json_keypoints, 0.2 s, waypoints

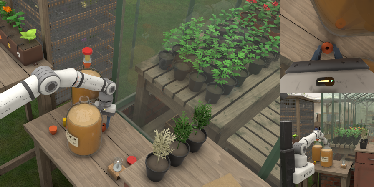R 725 27 41, -19 -20 -96, -73 68 0, 38. Camera 85 -1003 1369, 48 57 -67, 82 -56 11
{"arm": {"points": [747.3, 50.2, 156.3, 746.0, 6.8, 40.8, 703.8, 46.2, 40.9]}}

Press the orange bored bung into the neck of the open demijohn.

{"arm": {"points": [755.4, 44.6, 186.0, 748.6, 6.4, 70.5, 717.6, 35.4, 70.5]}}
